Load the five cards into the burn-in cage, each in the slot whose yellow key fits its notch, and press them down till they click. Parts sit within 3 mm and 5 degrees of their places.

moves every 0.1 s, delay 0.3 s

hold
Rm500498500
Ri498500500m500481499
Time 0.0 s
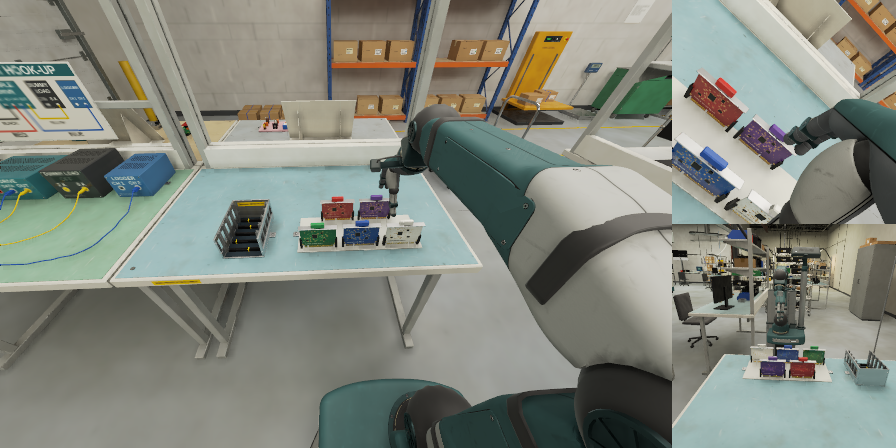C542 R533581371499600500498500600096t515488623i521606624m504606625e541531254 E498542

Ri496500500m500456485
Ri495500500m501445462
Rm502459456
Ri498500500m502482469
hold
Rm500498493
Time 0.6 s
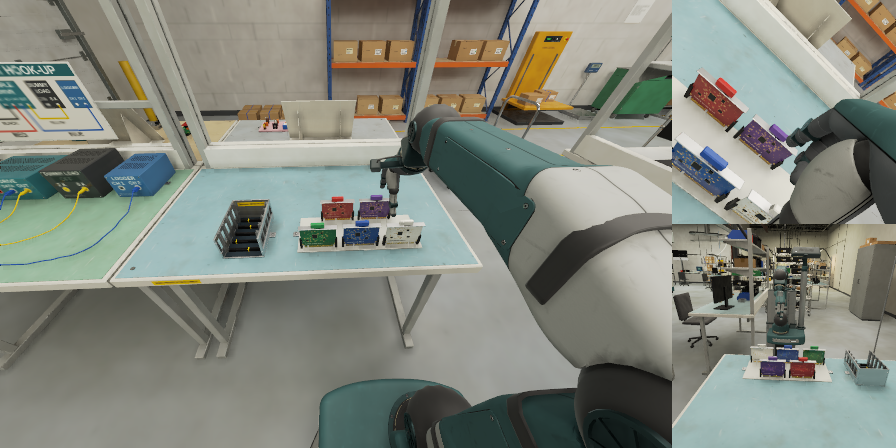C542 R533581371499600500498500600074t515488623i516605624m505548591e541531254 E498542

Rm500500495
R500498500
R500493500e500493500
R500486500e500485500
R500480500e500479500
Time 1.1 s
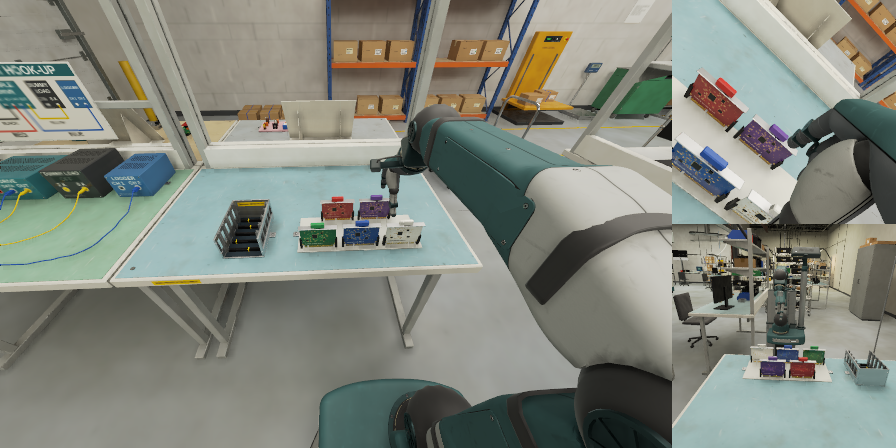C542 R533581371499600500498500600072t515488623i516605624m506544575e541531254 E498542

R500475500e500478500
R500472500e500478500
R500475500e500478500
R500479500e500478500
R500480500e500478500
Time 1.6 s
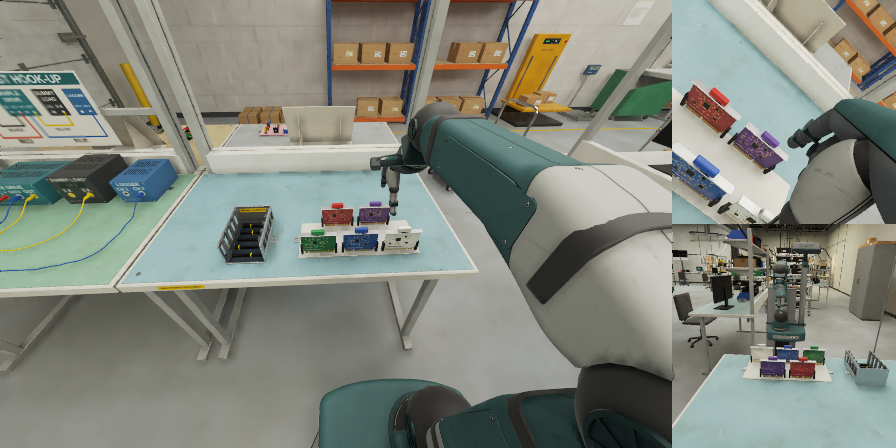C542 R533579371499600500498500600072t515488623i516605624m506544574e541531254 E498542

R500478500e500479500
R500478500e500479500
R500479500e500479500
R500480500e500479500
R500480500e500479500
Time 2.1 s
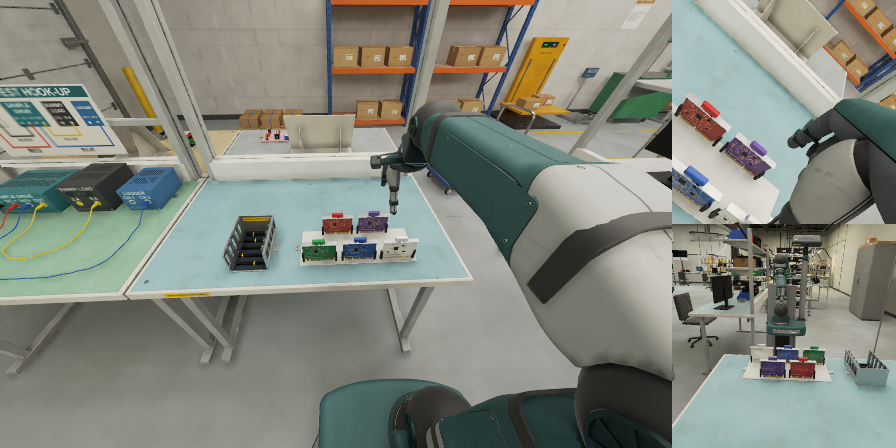C542 R533579371499600500498500600072t515488623i516605624m506544574e541531254 E498542

R500479500e500479500
R500481500e500479500
R501486500e500480500
R501493500e500487500
R500498500
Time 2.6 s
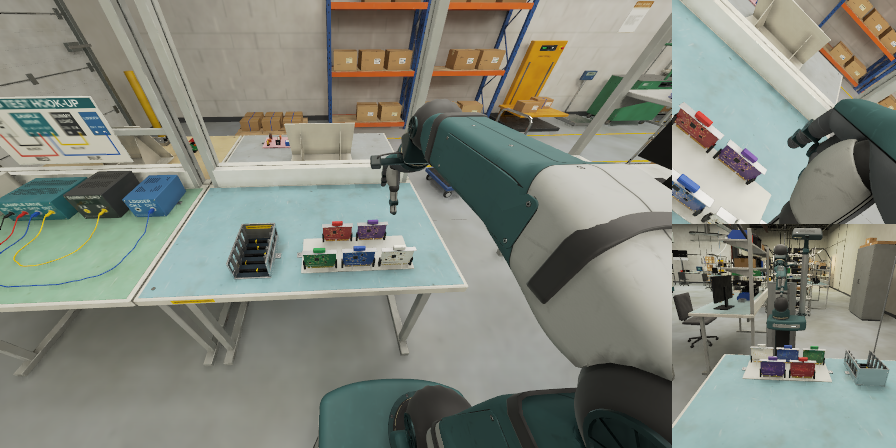C542 R533580371499600500498500600072t515488623i516605624m506544574e541531254 E498542

hold
hold
hold
hold
B500500497
B500500491
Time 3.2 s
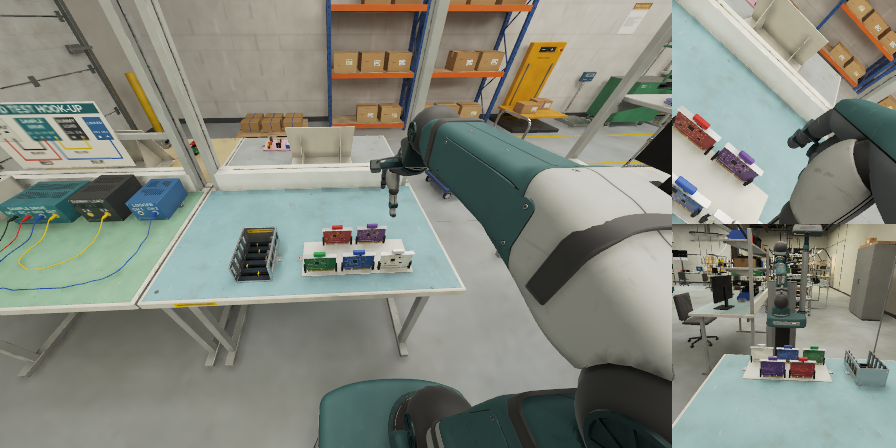C542 R533581371499600500498500600072t515488623i516605624m506544574e541531254 E498542

B500500485
B500500479
B500500474
R501500500 B500500469
B500500464
B500500459
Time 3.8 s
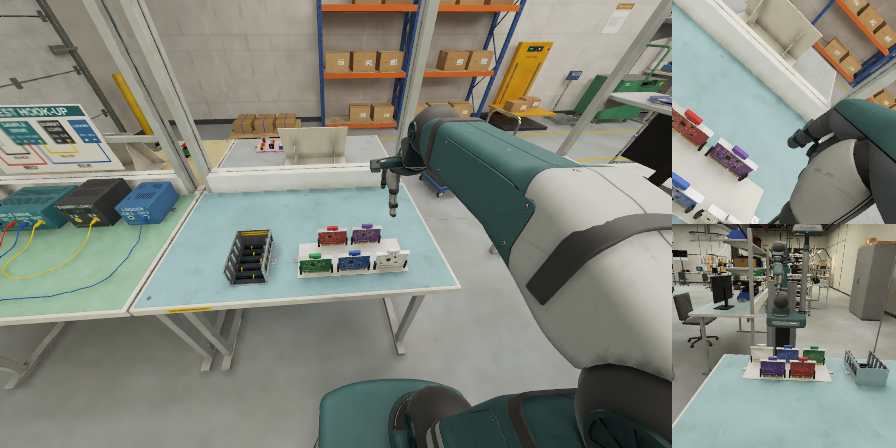C542 R533581371499600500498500600072t515488623i516605624m506544574e541531254 E498542

B500500454
B500500449
B500500445
B500500441
B500500437
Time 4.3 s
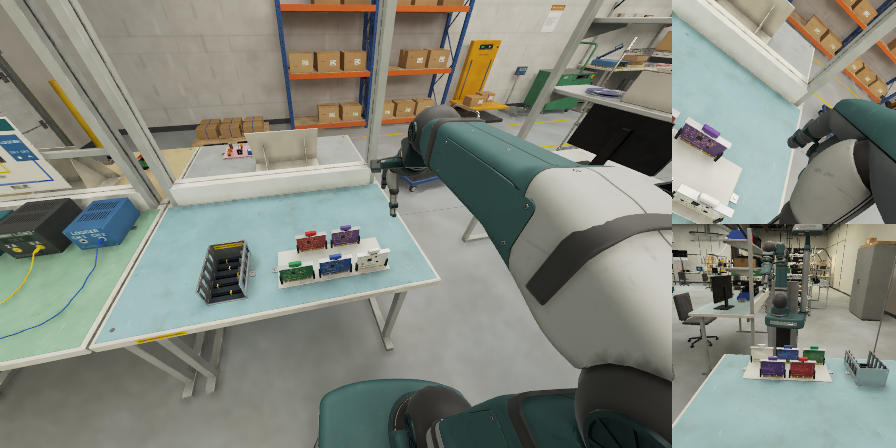C542 R533581371499600500498500600072t515488623i516605624m506544574e541531254 E498542

R501500500 B500500433
B500500429
B500500426
B500500424
B500500420
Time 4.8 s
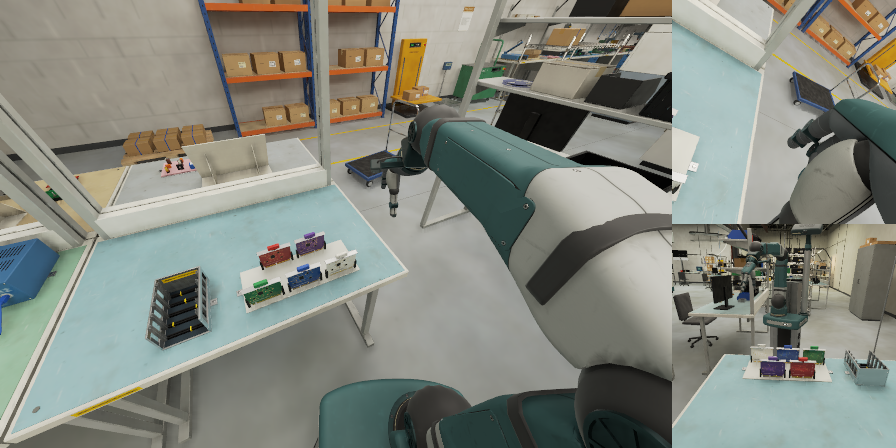C542 R533581371499600500498500600072t515488623i516605624m506544574e541531254 E498542

B500500418
R501499500 B500500416
B500500415
B500500414
B500500412
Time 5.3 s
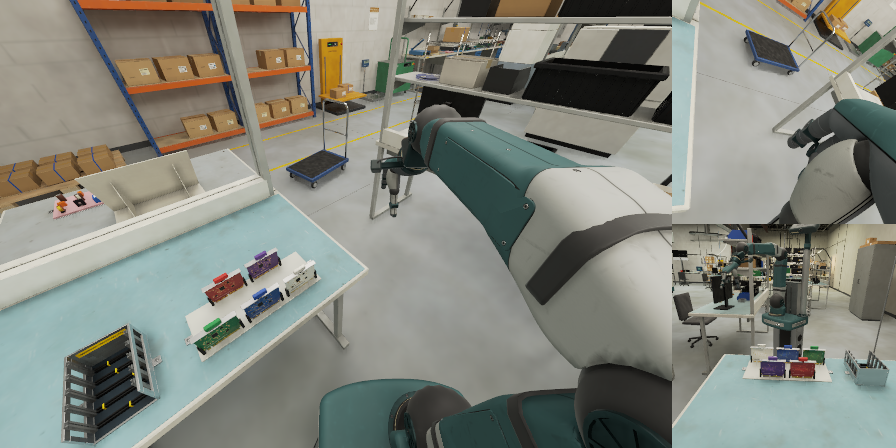C542 R533581371499600500498500600072t515488623i516605624m506544574e541531254 E498542

B500500411
B500500412
B500500412
B500500412
B500500413
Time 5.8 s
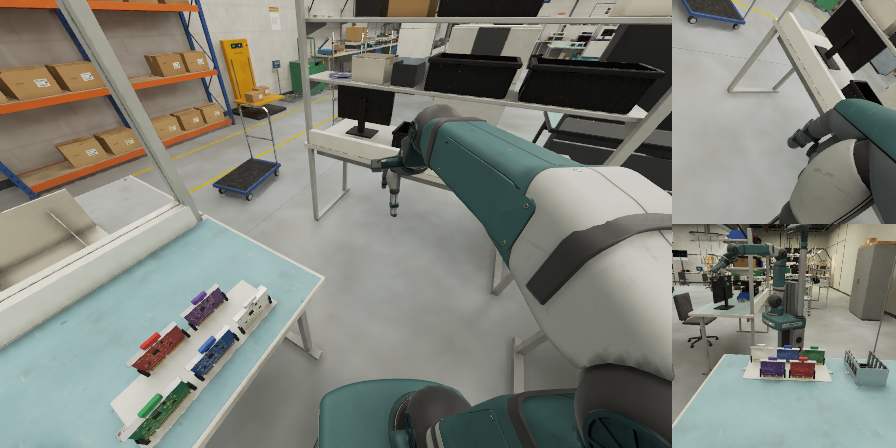C542 R533581371499600500498500600072t515488623i516605624m506544574e541531254 E498542

B500500414
B500500416
B500500417
B500500419
B500500422
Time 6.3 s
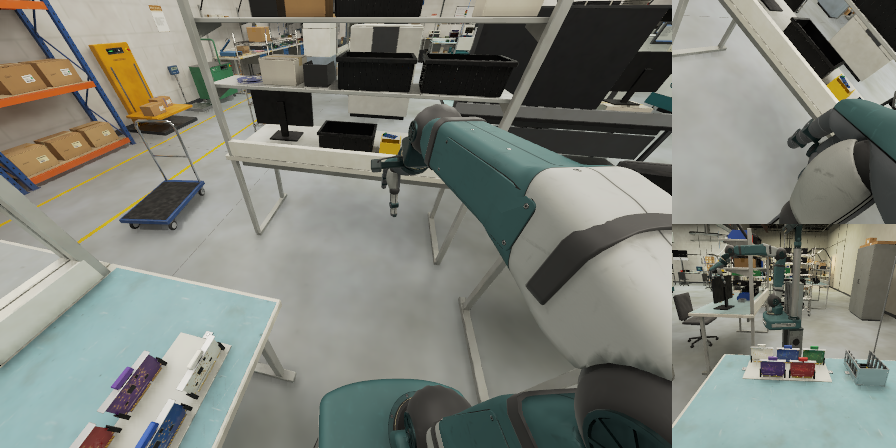C542 R533581371499600500498500600072t515488623i516605624m506544574e541531254 E498542

B500500425
B500500429
B500500432
B500500436
R500500500 B500500440
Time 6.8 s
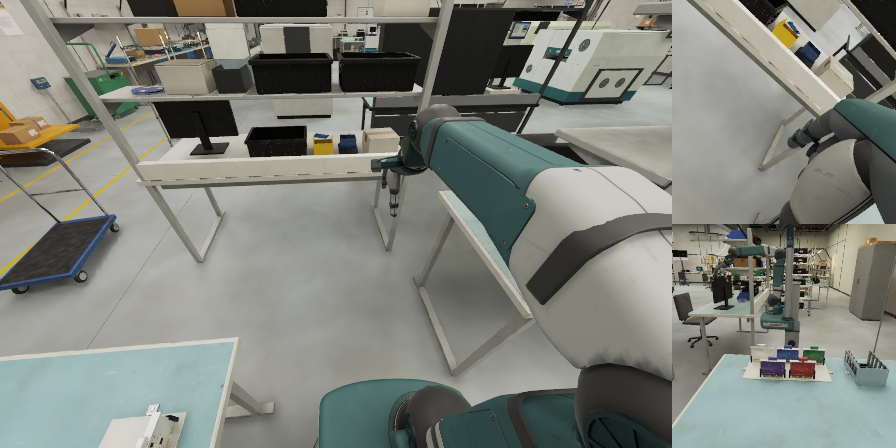C542 R533581371499600500498500600072t515488623i516605624m506544574e541531254 E498542

B500500443
B500500448
B500500453
R500500500 B500500458
B500500463
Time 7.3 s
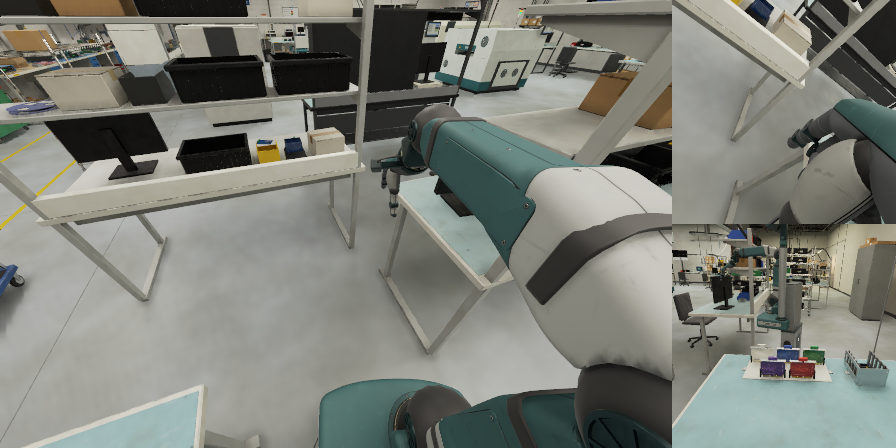C542 R533581371499600500498500600072t515488623i516605624m506544574e541531254 E498542

B500500468
R500500500 B500500473
B500500479
B500500485
R499500500 B500500490
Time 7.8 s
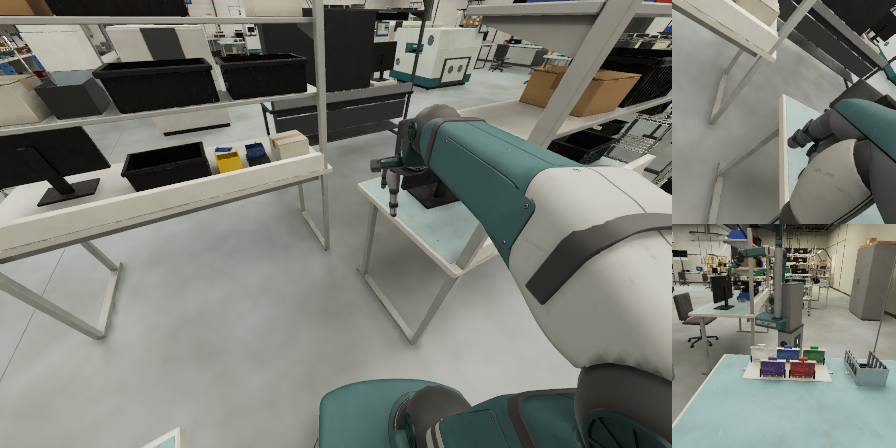C542 R533581371499600500498500600072t515488623i516605624m506544574e541531254 E498542

hold
R500500500 B496500502
B488500512
B477499522
B466499532
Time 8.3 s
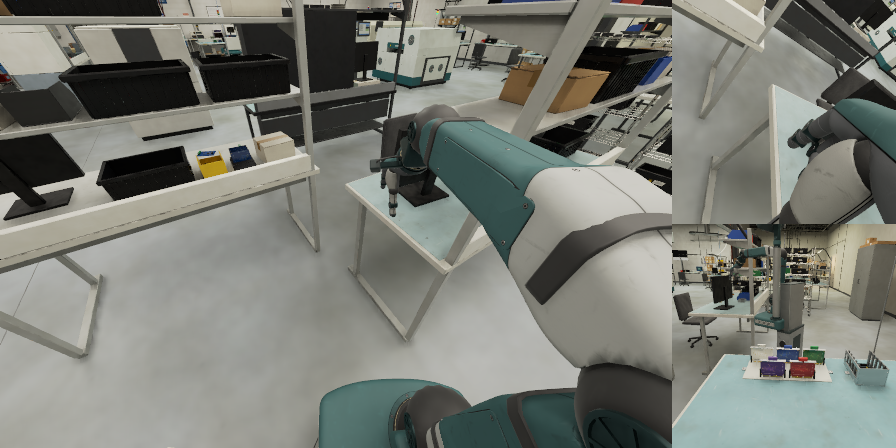C542 R533581371499600500498500600072t515488623i516605624m506544574e541531253 E498542

B457498539
R500499498 B449498547
B442497553
B436497558
R500499499 B433496562
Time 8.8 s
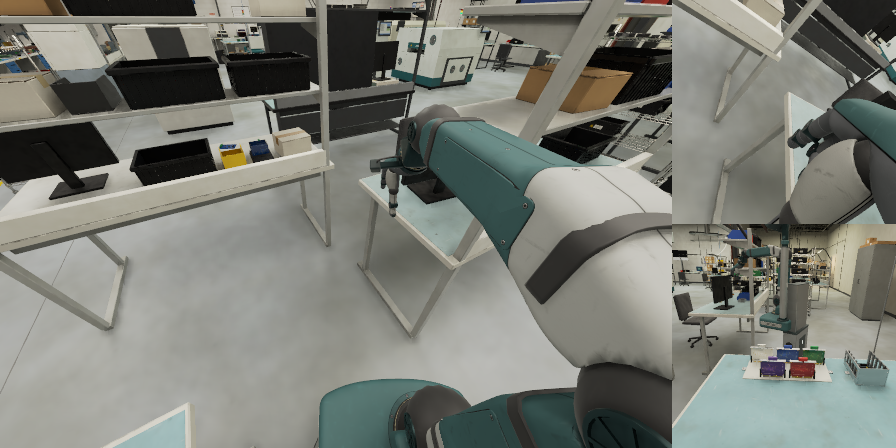C542 R533581371499600500498500600072t515488623i516605624m506544574e541531250 E498542

R500500500 B431496564
B431496563
B432496561
B435496559
B440497555
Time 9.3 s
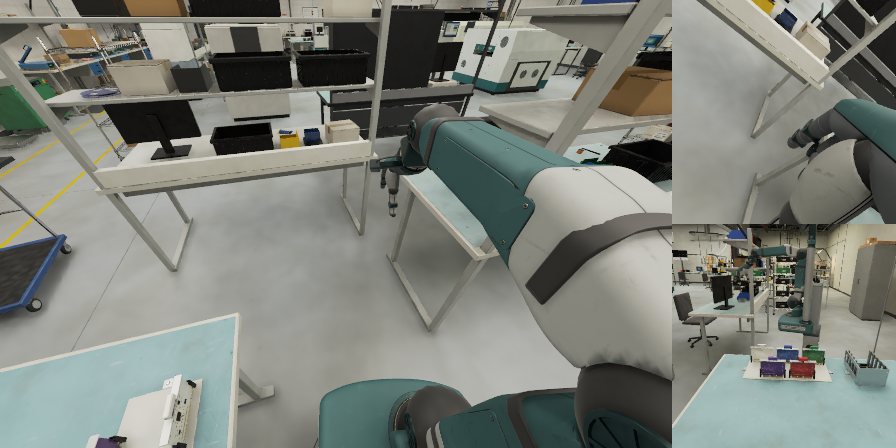C542 R533581371499600500498500600072t515488623i516605624m506544574e541531250 E498542

B447497548
B454498542
B463498533
B473499525
R501501502 B483499515
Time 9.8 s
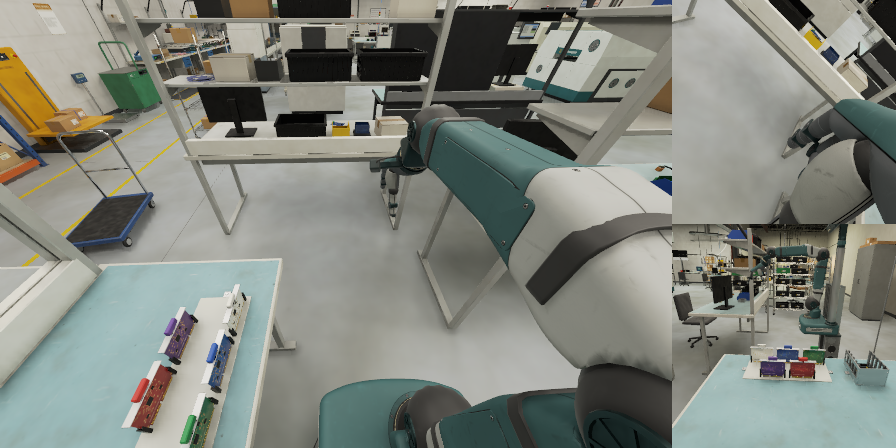C542 R533581371499600500498500600072t515488623i516605624m506544574e541531252 E498542

hold
hold
hold
hold
hold
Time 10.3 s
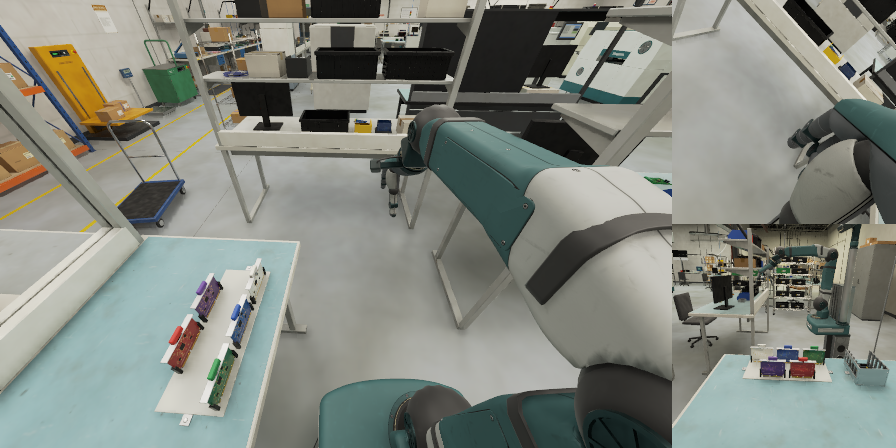C542 R533581371499600500498500600072t515488623i516605624m506544574e541531254 E498542

hold
hold
hold
B500500500
E509503
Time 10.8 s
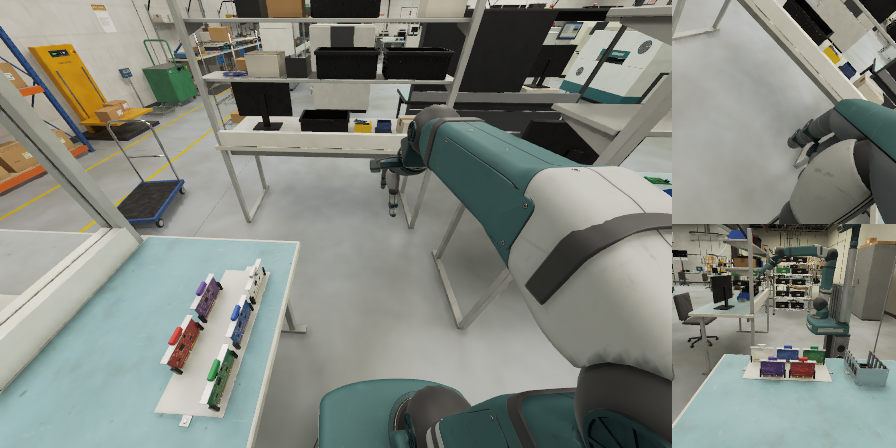C542 R533581371499600500498500600072t515488623i516605624m506544574e541531254 E498542

E533510
E567519
E600529
E625536
E637540
E633539
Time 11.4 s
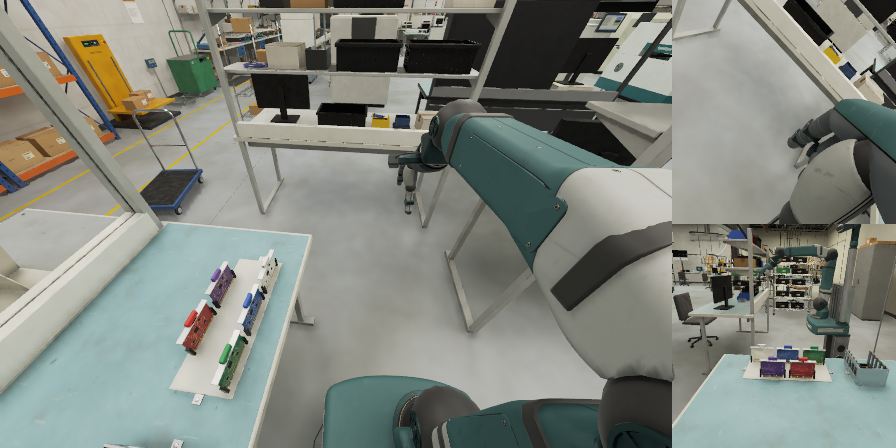C544 R554580364499600500514500599072t515488623i516605624m506544574e543531247 E508545

E613533
E580523
hold
hold
hold
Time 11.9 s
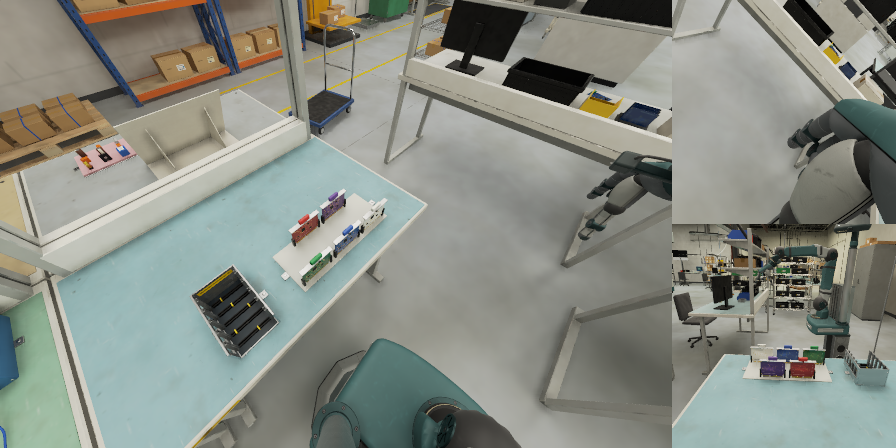C555 R623578304499600501572500569072t515488623i516605624m506544574e542528219 E546556

hold
hold
hold
hold
R500502505500498499500t500510501i499490501
R499505511499495498500t500512501i499489501
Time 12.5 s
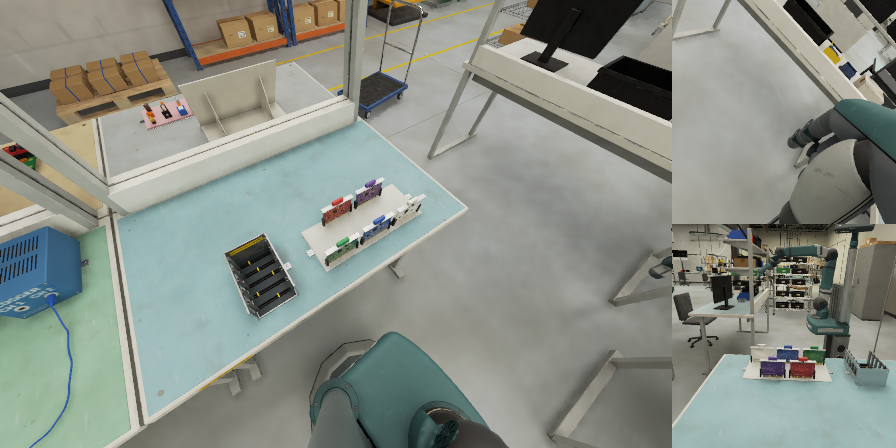C557 R629577291499600501579500561072t515488623i516605624m506544574e539527215 E552558

R497510520498491497500t500514501i500486501
R495514528498488496500t500512500i500487500
R492520538498484494500t500513500i500487500
R488524547497480492500t500513500i500488500
R484528552497477491500t500512500i500488500
R480530555497476490500t500510500i500488500
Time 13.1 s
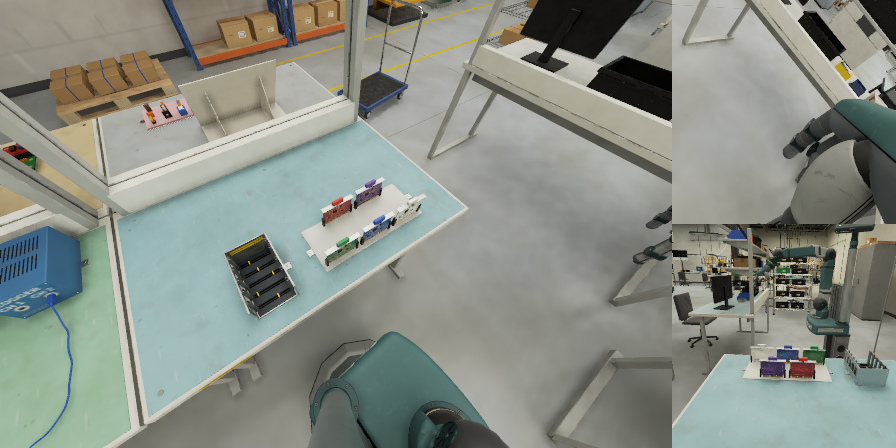C557 R628582300505600498569498572045t515505624i515587625m506544574e545527219 E552558

R475531555498476490500t500509500i500488500
R471531553498477490500t500509500i500495500
R467532550499477490500t500508500i500495500
R463532548499477490500t501505499i501492499m500500499
R460532545500478490500t500503500i500497500m500499500
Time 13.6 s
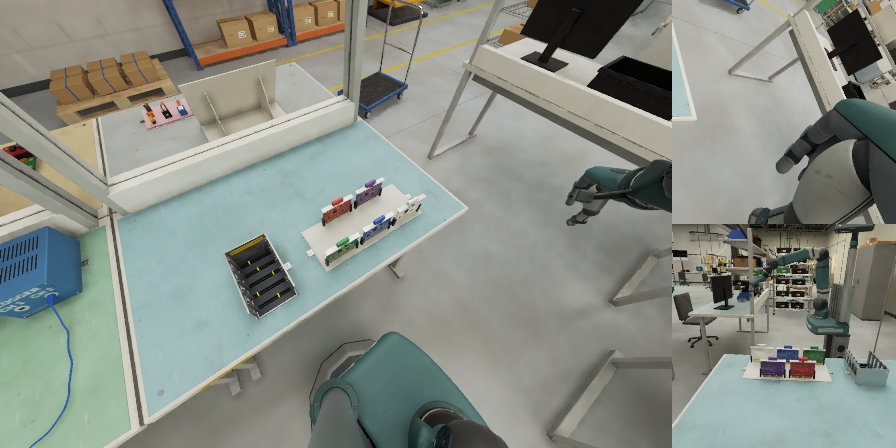C557 R621597327523597497533495594020t515521625i515569625m506544574e554528231 E552558

R457531543500478490500t500507498i501493498m500500499
R454531540500479490500t499501500i499502500m500500501
R452531537501479491500
R449531533501480491500t500497501i499504501
R446530529502480491500
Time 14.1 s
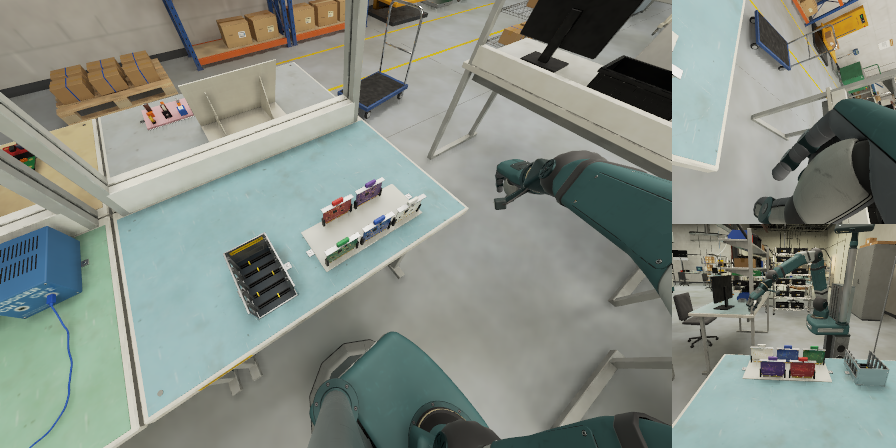C557 R603614351540591507492496600007t515531624i516561624m506543574e557531245 E552558

R446528524502482492500
R448525520502484494500
R454521515501486495500
R462516510501489496500
R473511506501493498500
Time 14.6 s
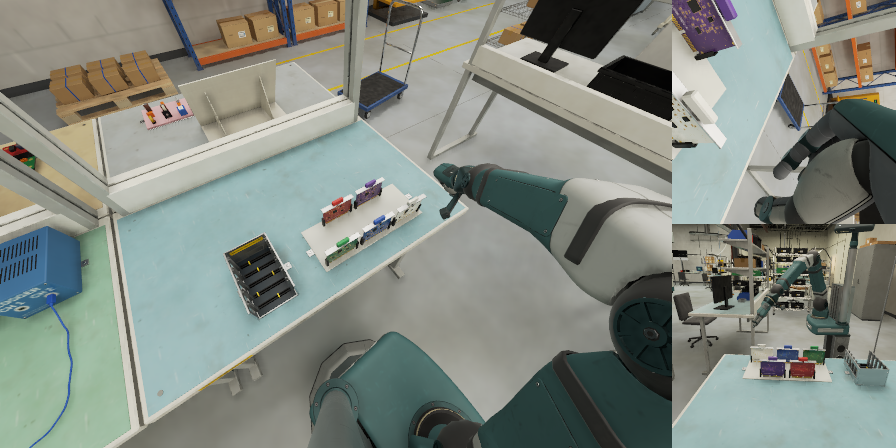C557 R578629367549584524458499591011t515528624i515565625m506544575e554536258 E552558

R482506503501496499500
R490503501500498500500
hold
hold
hold
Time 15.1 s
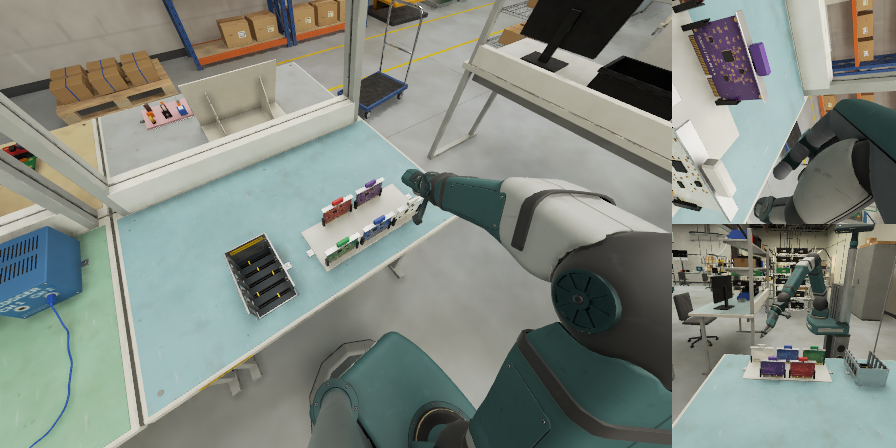C557 R564636372549581532445500584011t515528624i515565625m506544575e551538263 E552558

R500502500
R501506500
R502513500500501500500
R503518500500501501500
R503520500
R502520500
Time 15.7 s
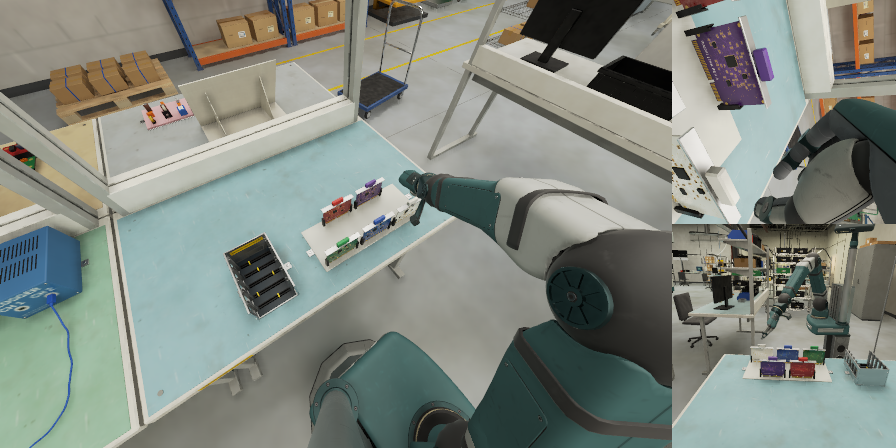C557 R564638372549581532445500584011t515528624i515565625m506544575e551539264 E552558

R501518500
R501514500
R500509500500500500500
R500506499
hold
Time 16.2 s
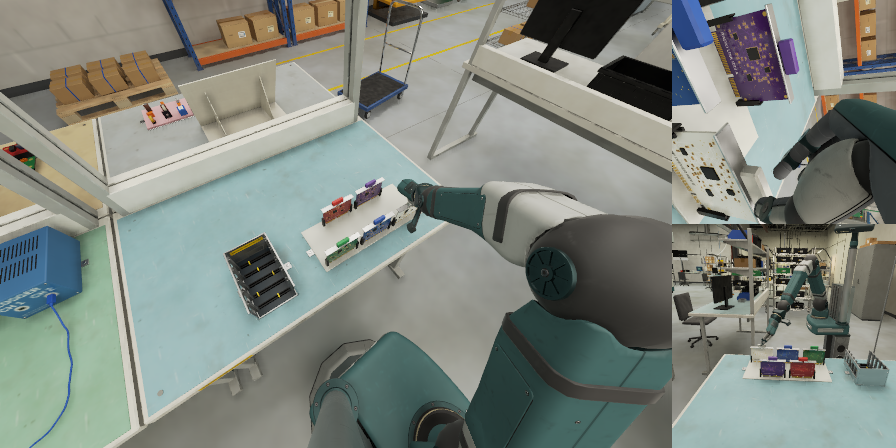C557 R564648372549582531446500584011t515528624i515565625m506544575e552542270 E552558

hold
hold
Rt500505500i500496500
R500500500
Rt500505500i501495500
Rt500505500i501495500
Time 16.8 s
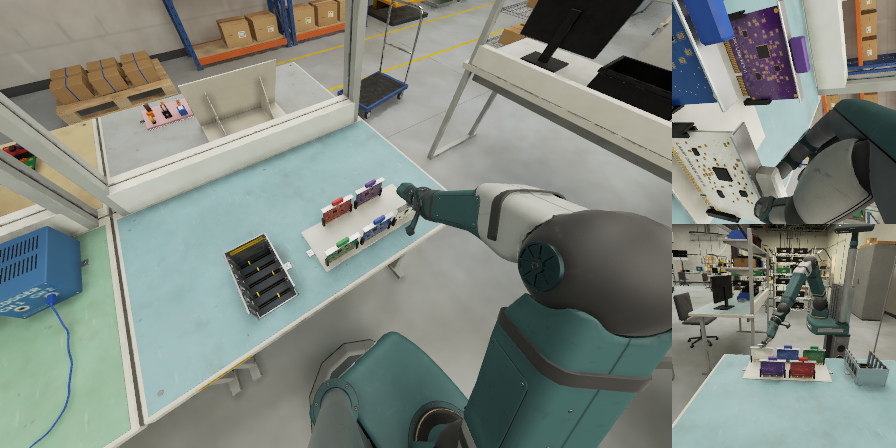C557 R565650372549582531446500584011t515528624i515565625m506544575e552543271 E552558

Rt500504500i501495500
Rt500504500i500495500
Rt501508497i501492497m500500498
Rt502518493i503483492m500500497
Rt503525489i505476488m500500497
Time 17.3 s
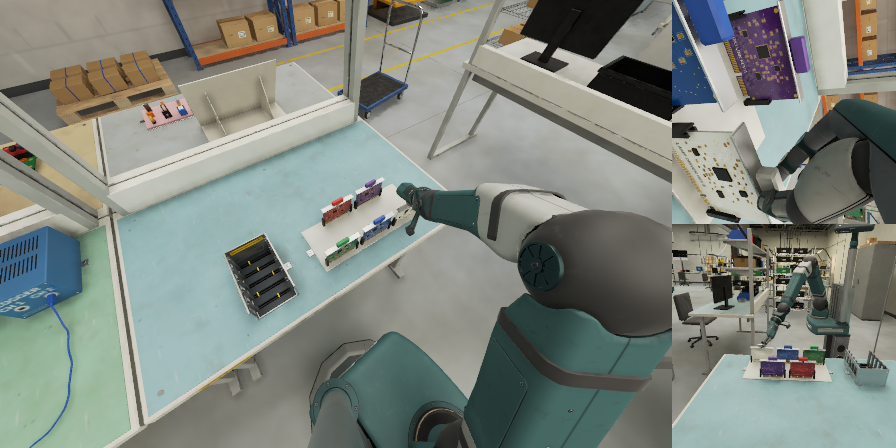C557 R565650372549582531446500584002t515535625i516559626m506544575e552543271 E552558

Rm500500497
Rm500500497
Rm500500497
Rt502524490m500500497
hold
R500498500m500500497
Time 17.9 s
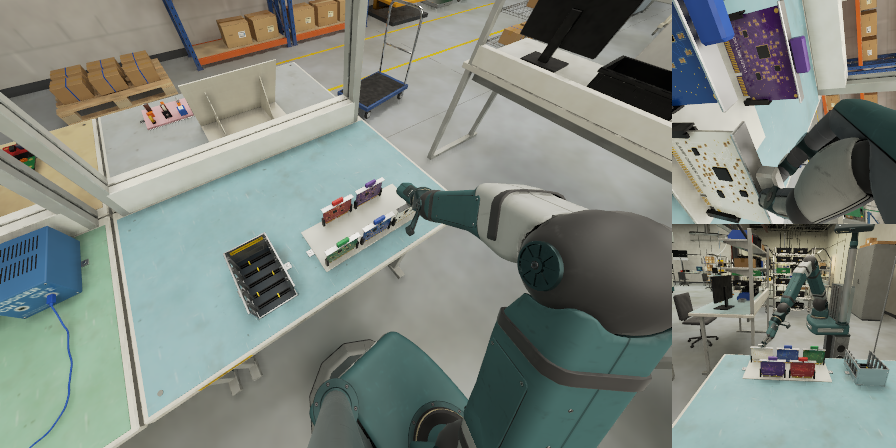C557 R564650372549582531446500584000t516537624i516557625m506544569e552543271 E552558

R500495500
R500490500m500500497
R501484499
R501477499m500500497
R500470500
R500463500
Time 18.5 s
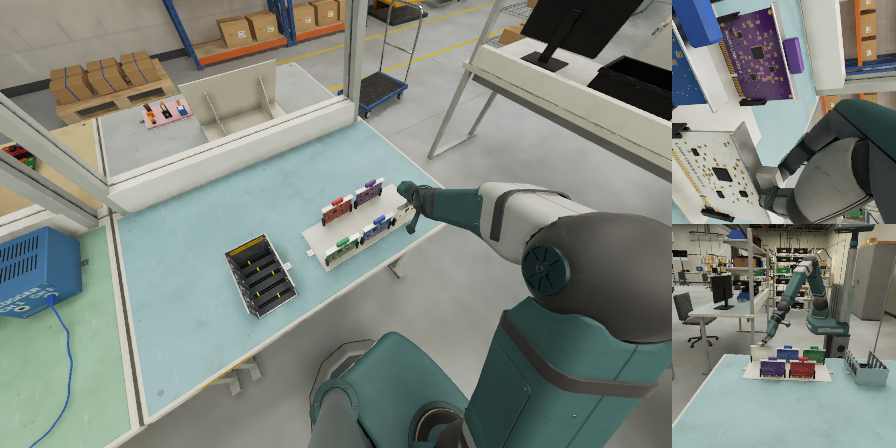C557 R565646372549582531446500584000t515537624i516557625m507544565e552541268 E552558

R500457501
R498457504
R495461510
R490471520500498500500
R484480531500497500500
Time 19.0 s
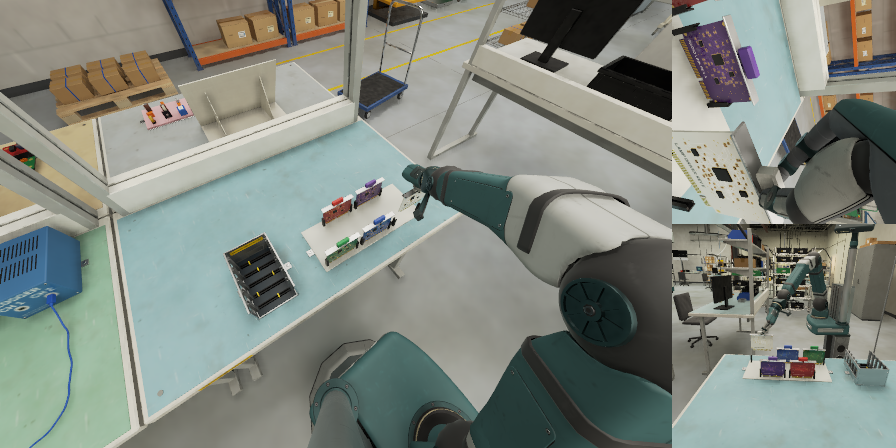C557 R564626373548582531446500584000t515537624i516557625m507544563e551536259 E552558

R480490539500496500500
R477496544500496500500
R476499544500496500500
R478500539501496500500
R482500529501497500500
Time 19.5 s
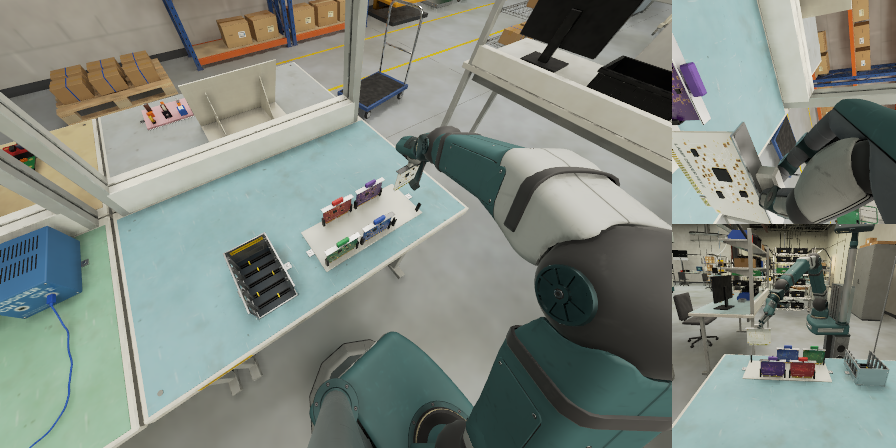C557 R556617390547582533442500581000t515537624i516557625m507544563e549541268 E552558

R488500519501498500500
R493500511
hold
hold
hold
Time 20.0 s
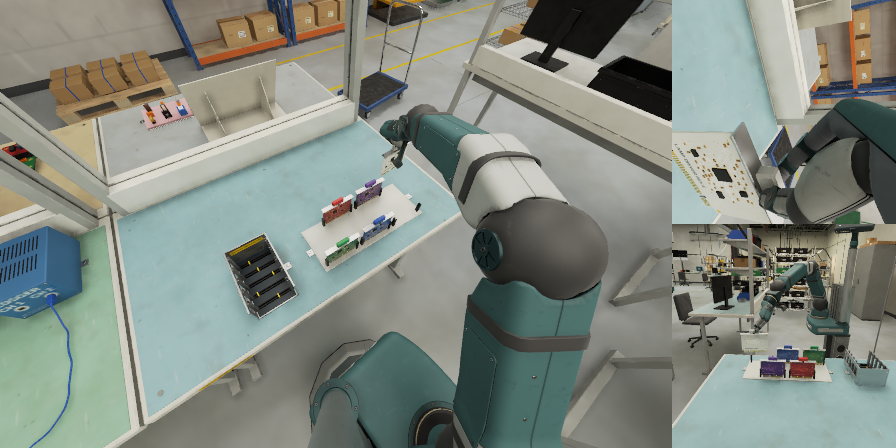C557 R549617404545582535438500579000t515537624i516557625m507544563e547550279 E552558

hold
B498500500
B494500499
B487500498
B479500498
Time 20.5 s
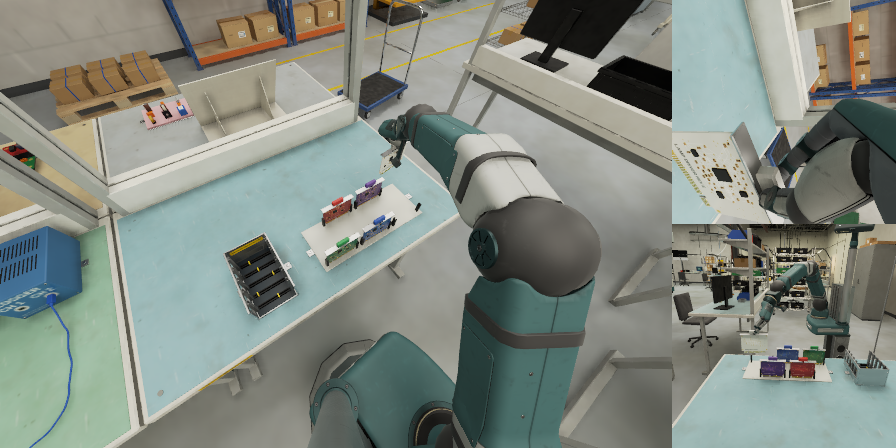C557 R548617404545582536438500578000t515537624i516557625m507544563e546550279 E552558

B471500497
B465500496
B459500495
B453500494
B447500493
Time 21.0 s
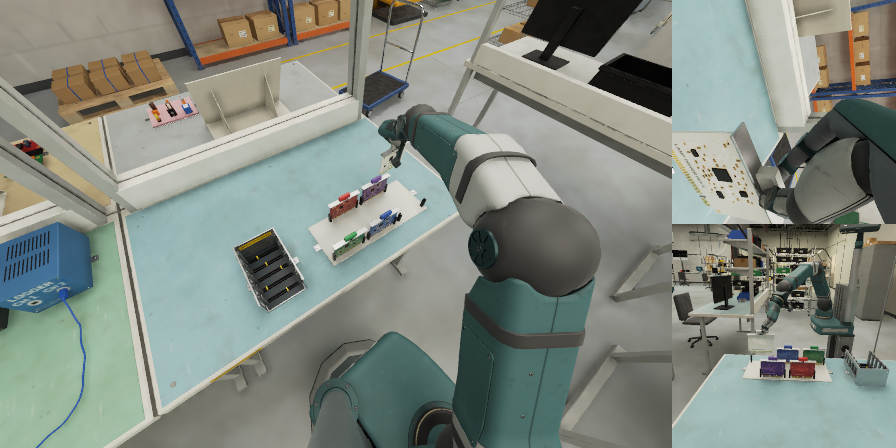C557 R548617404545582536438500578000t515537624i516557625m507544563e546550279 E552558

B442501493
B437501493
B434500495
B431500495
B429501492
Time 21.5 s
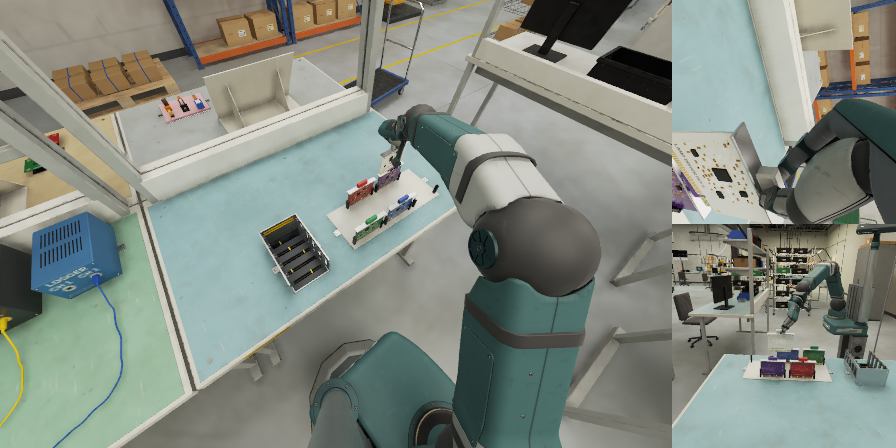C557 R548617404545582536438500578000t515537624i516557625m507544563e546550279 E552558

B427501491
B426501494
B426500494
B427500493
B428501492
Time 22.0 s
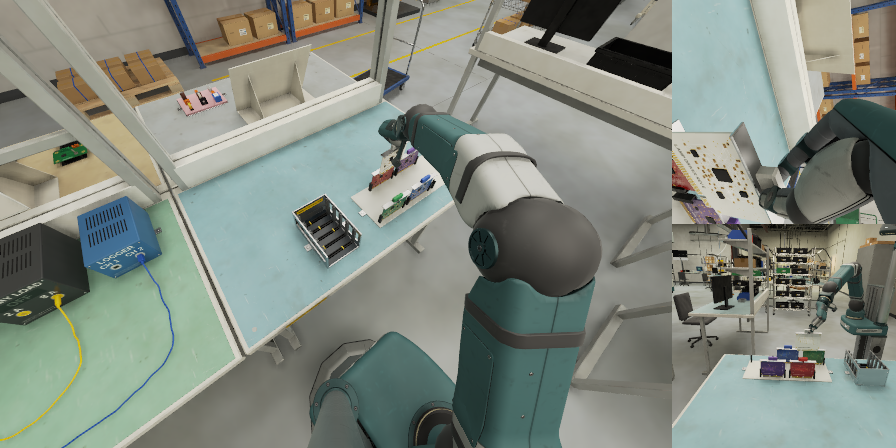C557 R548617404545582536438500578000t515537624i516557625m507544563e546550279 E552558

B429501492
B433500494
B436500495
B440500493
B444500494
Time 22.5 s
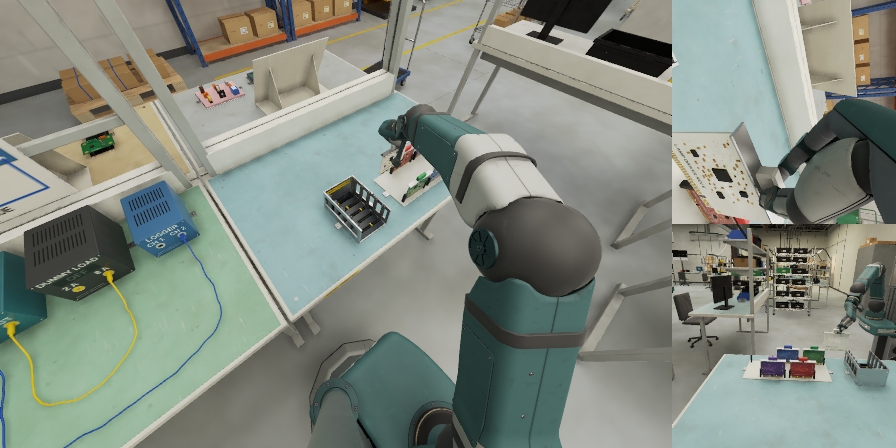C557 R548617404545582536438500578000t515537624i516557625m507544563e547550279 E552558

R500499500 B450500495
B456500495
B462500495
B469500497
B475500497
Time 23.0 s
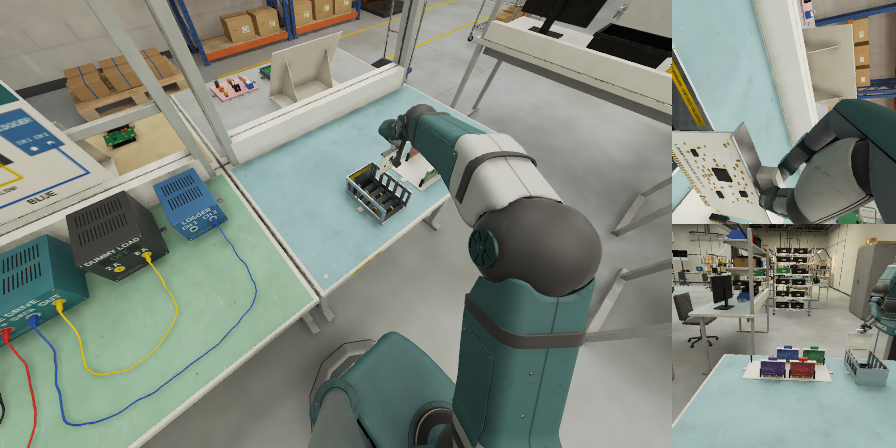C557 R548617404545582536438500578000t515537624i516557625m507544563e547550279 E552558

B483500498
B490500499
hold
hold
R500500500
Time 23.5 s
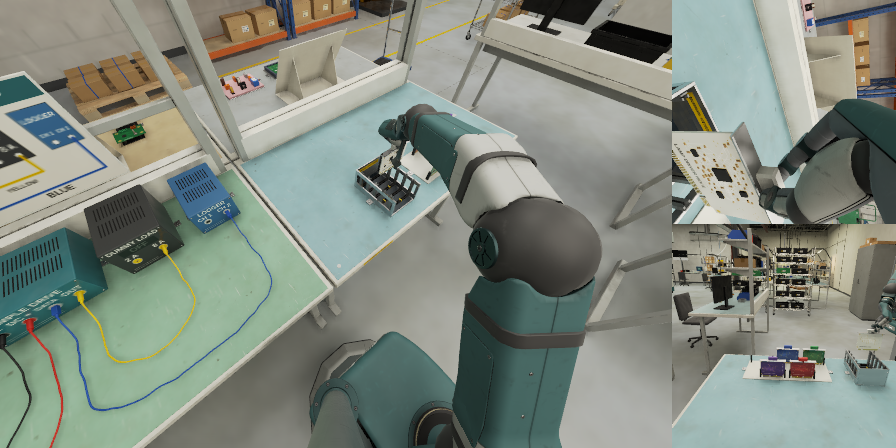C557 R548617404545582536438500578000t515537624i516557625m507544563e547550279 E552558

hold
hold
hold
hold
R501504500
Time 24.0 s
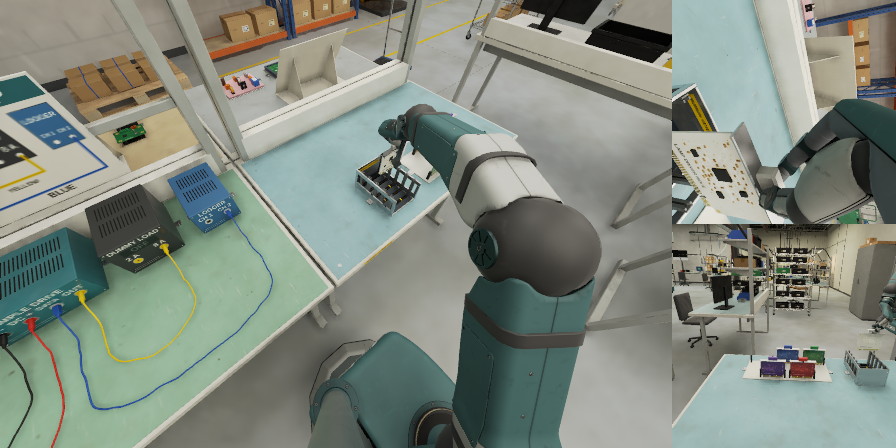C557 R548617404545582536438500578000t515537624i516557625m507544563e546550279 E552558

R501509501
R502515502501500500500
R502518502
R501518501
R501515500
R500511500
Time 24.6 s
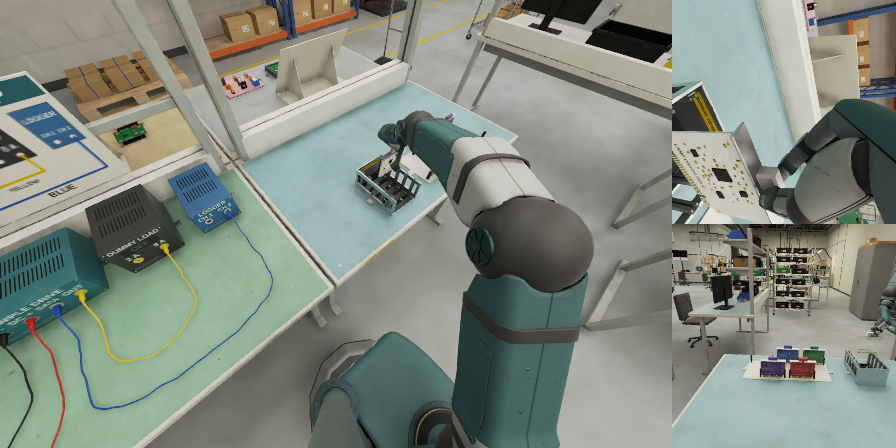C557 R549623405545581536438499579000t515537624i516557625m507544563e547551281 E552558

R500507500
hold
hold
hold
hold
